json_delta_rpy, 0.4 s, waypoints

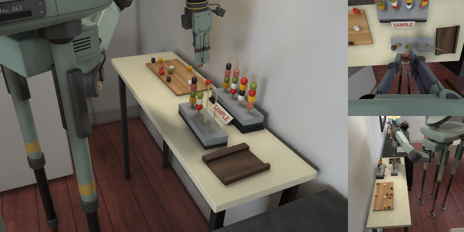R 527 -202 249, 12 -7 -99, -51 -86 0, 19. Base. Camera -249 -710 598, 67 52 -53, 63 -78 4

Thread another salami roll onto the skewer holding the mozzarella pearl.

{"arm": {"position": {"x": 1.1, "y": -5.4, "z": -13.4}}}
